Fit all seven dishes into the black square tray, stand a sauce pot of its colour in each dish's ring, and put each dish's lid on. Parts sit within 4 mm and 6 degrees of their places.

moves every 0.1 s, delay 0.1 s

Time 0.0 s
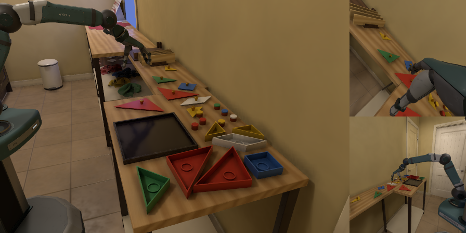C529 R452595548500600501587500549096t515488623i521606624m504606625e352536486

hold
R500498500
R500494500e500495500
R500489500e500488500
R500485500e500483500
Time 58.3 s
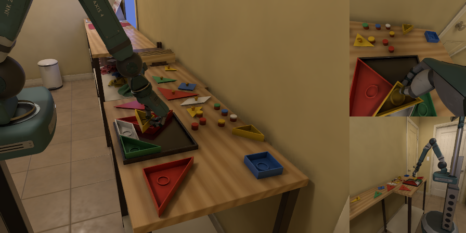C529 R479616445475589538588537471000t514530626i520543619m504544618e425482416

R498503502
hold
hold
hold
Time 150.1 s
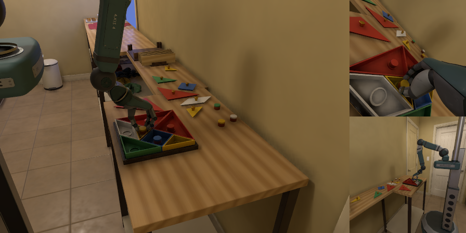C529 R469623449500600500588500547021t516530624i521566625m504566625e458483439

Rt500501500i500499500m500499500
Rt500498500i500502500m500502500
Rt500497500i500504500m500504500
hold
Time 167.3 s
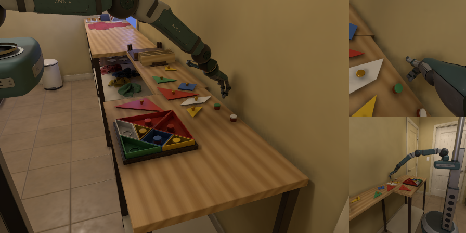C529 R545620509500600500583501555000t555591584i513583628m503575625e461519449

Rt468423538i500499500
Rt468423538i502497500
R501500500500500500500t471424538
Rt471424538
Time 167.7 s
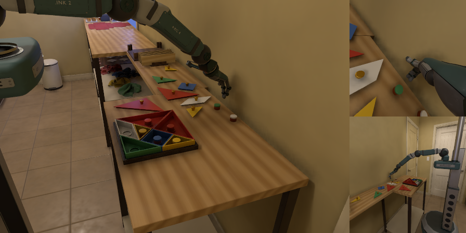C529 R545620510500600500583500555000t554591584i514582628m503576625e461521449

R500500499t471424538
Rt471423538
Rt470423538
Rt469422538
Rt469421539
Rt469422539
Rt468420539
Rt468421539
Rt468423538
Rt467423538
Rt467422538
Rt470424538
Rt470423538
Rt470423538
Rt470423538
Rt470423538
R500507499t469421539
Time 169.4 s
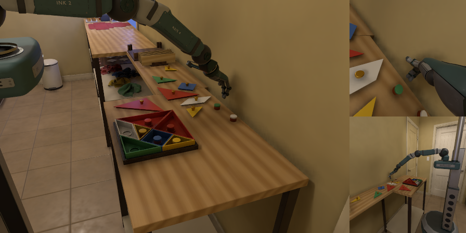C529 R545620510500600500583500555000t554591584i515582628m503576625e461521449

R500516498t469420539
R501521498t469421539i500499500
R501520499t468420539
R500512500t468421539
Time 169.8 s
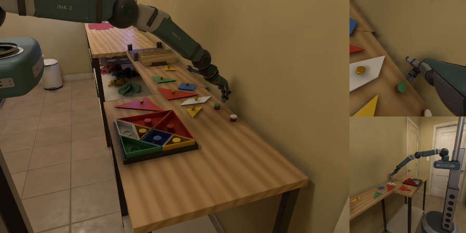C529 R545627509500600500583500555000t554591584i515582628m503576625e460530449

R499504500t467422538
Rt467423538
Rt467422538
Rt470423538
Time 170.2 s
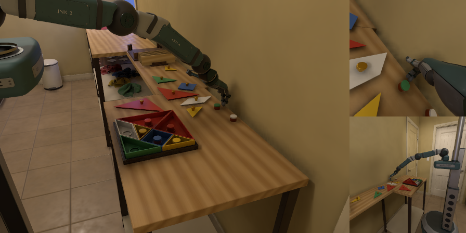C529 R545629509500600500583500555000t554591584i514582628m503576625e460531449

Rt470423538
Rt470423538
Rt470423539
Rt470423538
Rt467447538i501518497m501495500
Rt467447538
Rt467447537m501495500
Rt472446535m500495500
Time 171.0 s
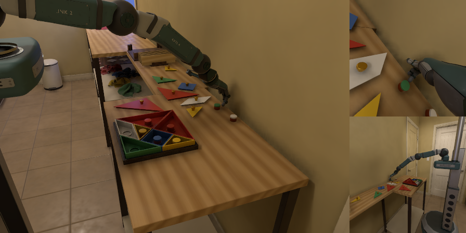C529 R545629509500600500583500555000t545594588i515597626m504572625e460531449

Rt479444533m500495500
Rt484443533i504505500m501495500
Rt489444535m501494500
Rt490444537m500494500
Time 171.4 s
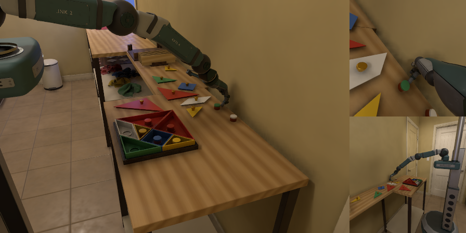C529 R545629509500600500583500555000t531593585i510606623m504566626e460531449

Rt490444537m500494500
Rt490444537i506499501m500494499
Rt490444537m501494500
Rt490444537m501495500
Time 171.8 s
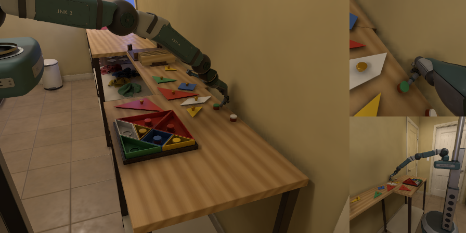C529 R545629509500600500583500555000t530593585i510607622m503560625e460531449

Rt491444537m501495500
Rt491444538m500494500
Rt491444538m500495500
Rt492444537i506495502m500500499
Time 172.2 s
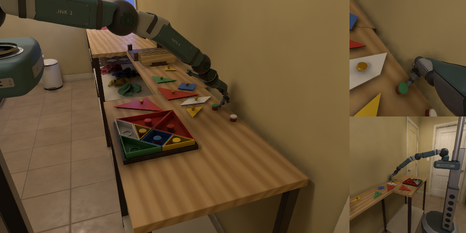C529 R545629509500600500583500555000t529593585i510607622m504553626e460531449

Rt491444537i506494503m500498499
Rt491444538i506494503m500499500
Rt491444538
Rt491444537
Rt491444537
Rt491444537
Rt491444537
Rt491444538i506497502
Rt491444538i506498502m500499499
Rt491444537
Rt491444538
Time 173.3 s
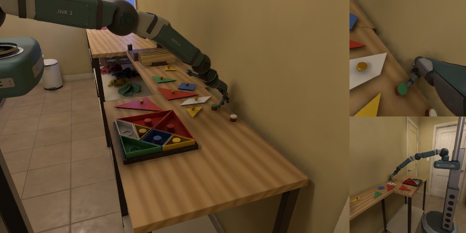C529 R545629509500600500583500555000t529593584i510607622m504550625e460531449

Rt491444538
Rt491444538
Rt491444537
Rt491444537
Rt491444537
Rt491444538
Rt491444538
Rt491444538
Rt491444538
Rt491444538
Rt491444538
Rt491444538
Rt491444538
Rt491444538
Rt491444538
Rt491444538
Rt491444538
Rt491444538
Rt491444538
Rt491444538
Rt491444538
Rt491444538
Rt491444538
Rt491444538
Rt491444538
Rt491444538
Rt491444538
Rt491444538
Rt491444538
Rt491444538
R500495500t491444538e500495500
R500487499t491444538e500487500
R500479499t491444538e500480500
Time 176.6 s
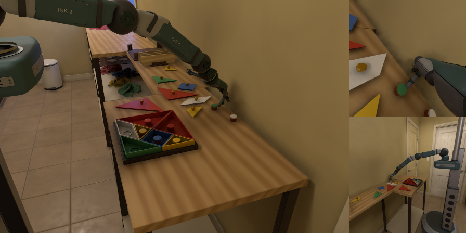C529 R545628509500600500583500555000t530593584i510609622m504550624e460530449

R500475500t491444537e500475500
R500474500t491444537e501473501
R500477500t491444538e501476500
R500482500t491444538e500483500
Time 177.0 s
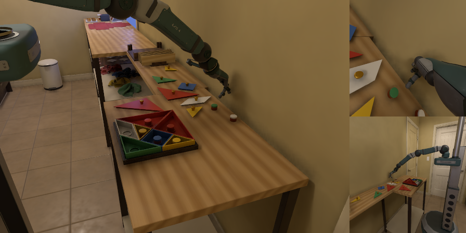C529 R545617509500600500583500555000t530593584i510609622m504550624e460519449

R500490499t491444538e499492499
Rt491444538
R500500500t491444538
Rt491444538
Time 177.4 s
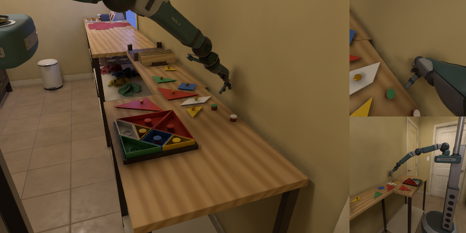C529 R545613509500600500583500555000t530593584i510609622m504550624e460515449

Rt491444538
Rt491444538
Rt491444538
Rt491444538
R493500493500501500500t491444538
R484500483t491444538
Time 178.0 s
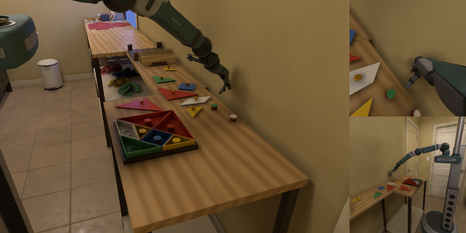C529 R545613509500600500584500555000t530593584i510609622m504550624e461511449

R475500473500502500500t491444538
R467500466t491444538
R463500463500502501500t491444538
R462501461500502501500t491444538
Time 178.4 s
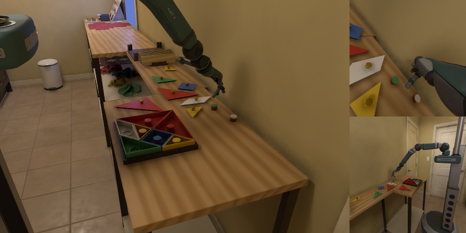C529 R533613496501600500585499553000t530593584i510609622m504550624e462492447

R461502460499502501500t491444538
R462502460499503501500t491444538
R462502460500503501500t491444538
R462502460500503501500t491444538
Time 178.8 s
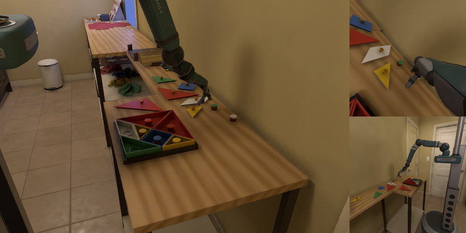C529 R518614481501600501587499550000t530593584i510609622m504550624e462482444

R462501460499503501500t491444538
R462501460499504501500t491444538
R462502460500504501500t491444538
R463502461500505500500t491444538
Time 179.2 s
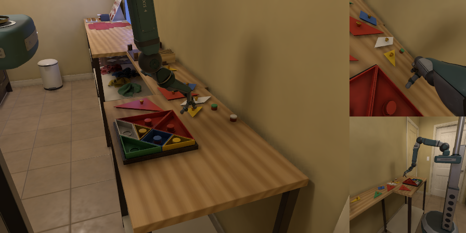C529 R499614461500600500590500544000t529593584i510609622m504550624e462474438

R463502460500505500500t491444538
R463502460499505501500t491444538
R462502460499506501500t491444538
R463502460500507501500t491444538
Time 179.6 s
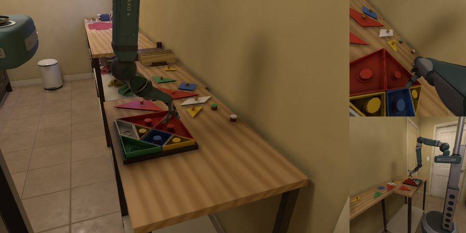C529 R483615444500600500593500537000t530593584i510609622m504550624e465475432

R465502462500508500500t491444538
R468502465500507500500t491444538
R476506474499505500500t491444538
R486511485500503501500t491444538
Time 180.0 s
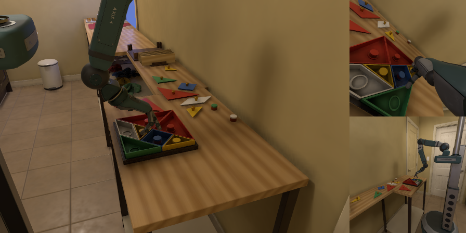C529 R469615430500600501596499527000t529593584i510609622m504550624e469479425

R494509493500502501500t491444538
Rt491444538
Rt491444538
R500500499t491444538
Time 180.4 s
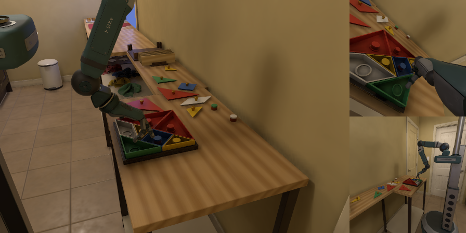C529 R465618426500600500597500524000t529593584i510609622m504550624e470484423

Rt491444538
Rt491444538
Rt491444538
Rt491444538
Rt491444538
Rt491444538
Rt491444538
Rt491444538
Rt491444538
Rt491444538
Rt491444538
Rt491444538
Rt491444538
R500494500t491444538
R500485500t491444538
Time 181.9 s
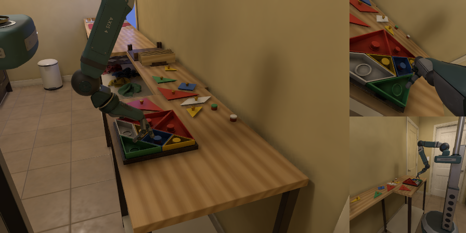C529 R465618425500600500597500524000t529593584i510609622m504550624e471484423

R500484500t491444538
R500491500t491444538
Rt491444538
Rt491444538
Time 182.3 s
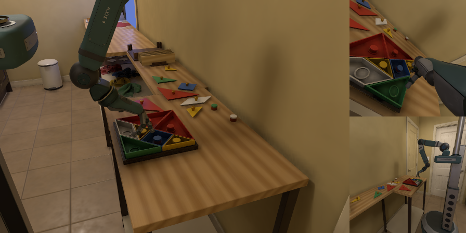C529 R465613426500600500597500524000t529593584i510609622m504550624e469478422

Rt491444538
Rt491444538
Rt491444538
Rt491444538
Rt491444538
Rt491444538
Rt491444538
Rt491444538
Rt491444538
Rt491444538
Rt491444538
Rt491444538
R505500505500499500500t493446537i506492504m500502501
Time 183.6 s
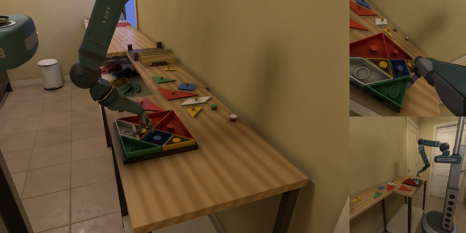C529 R465613426500600500597500524000t529593584i510609622m504550624e469478423

R513498514500496500500t493439538i506485505m500511502
R523497524500494500500t494427538i505478507m500519501
R531496533500493500500t493422538i506476505m500522500
R537495540500492500500t494424539i505480504
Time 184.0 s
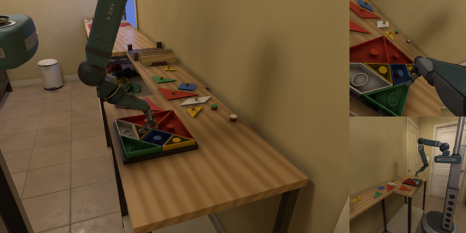C529 R473613433500600500595500531000t530593582i511601625m504562625e466473428

R540494543500492500500t492425540i505484503
R540495544500493500500t492424541
R540495545501494499500t494425541m500503500
R540494545501495499500t491422541
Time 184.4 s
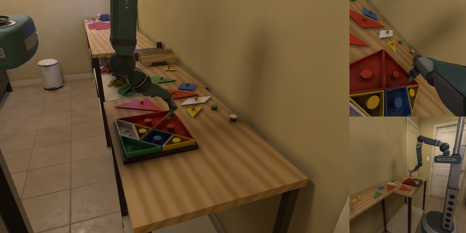C529 R490611452499600500591501541000t530592581i512593626m503573625e461470436

R540494544500495500500t492425540
R541495544500495500500t492424541i503489502
R540495544500496499500t491422541
R541494544501496499500t494426541
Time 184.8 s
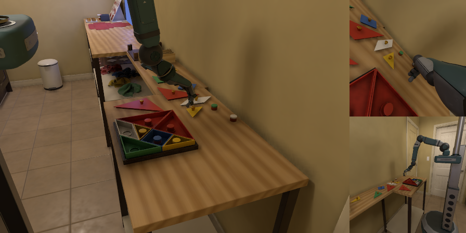C529 R508608471499600500588501548000t530592581i512593626m503573625e460473441

R540494544501497499500t493426541m500502501
R540494544501497500500t492424541
R540495544500497500500t491422541m499502500
R539495541500497499500t494424541
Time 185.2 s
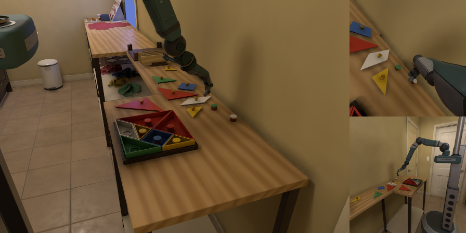C529 R526606491499600500585501552000t530592580i512592626m502574625e460483447

R535496537501498499500t493427540i504489502
R529497531501499499500t494425541m499501500
R522497524501499499500t493430540
R514498514t494426541
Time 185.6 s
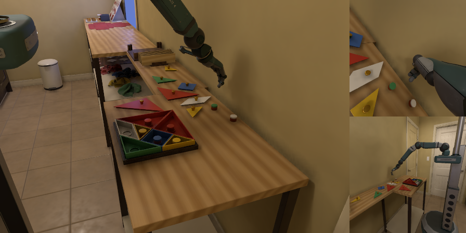C529 R540604506499600500584501555000t531592580i512591627m501574625e461498450

R506500505t492426541
Rt492425541
R500500500t491423541m501501500
Rt494425541
